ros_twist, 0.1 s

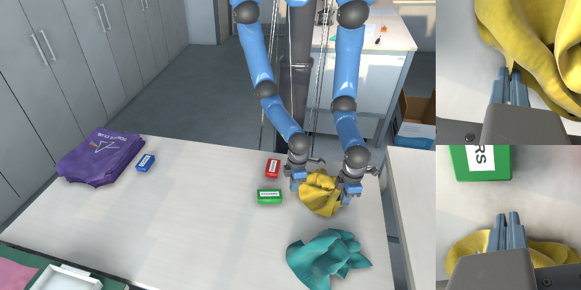R 566 99 841, 3 0 -100, -90 -43 -3, 3. L 578 288 833, 2 0 -100, -94 -34 -2, 3. Base. Camera 1377 135 1713, -72 -30 -63, -33 94 -8

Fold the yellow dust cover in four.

right_twist: {linear: {x: -0.011, y: -0.004, z: 0.094}, angular: {x: -0.05, y: -0.09, z: 0.30}}
right_gripper: {position: 0.006}
left_twist: {linear: {x: -0.008, y: 0.014, z: 0.067}, angular: {x: 0.03, y: -0.15, z: -0.19}}
left_gripper: {position: 0.000}
cmd_vel: {linear: {x: 0.000, y: 0.000}, angular: {z: 0.00}}
